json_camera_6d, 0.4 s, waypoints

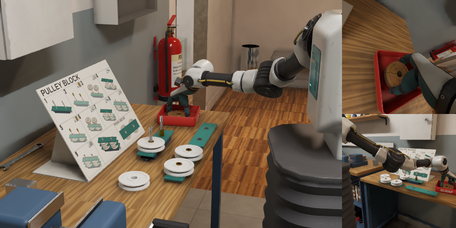R 31 5 1863, 0 94 33, -68 -24 69, 83, tips 14 0 125, 24 97 125, 6 98 125, -10 43 56, -22 42 51. Base. Camera 1485, 0 -95 -33
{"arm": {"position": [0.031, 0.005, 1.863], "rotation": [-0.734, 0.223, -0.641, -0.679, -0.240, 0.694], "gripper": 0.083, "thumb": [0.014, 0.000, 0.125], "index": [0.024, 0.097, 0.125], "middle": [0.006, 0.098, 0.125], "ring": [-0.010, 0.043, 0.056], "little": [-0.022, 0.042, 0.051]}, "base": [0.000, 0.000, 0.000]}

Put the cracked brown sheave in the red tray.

{"arm": {"position": [0.031, 0.006, 1.864], "rotation": [-0.735, 0.223, -0.640, -0.678, -0.241, 0.694], "gripper": 0.085, "thumb": [0.015, -0.003, 0.124], "index": [0.024, 0.099, 0.125], "middle": [0.006, 0.100, 0.125], "ring": [-0.010, 0.043, 0.056], "little": [-0.021, 0.041, 0.051]}, "base": [0.000, 0.000, 0.000]}
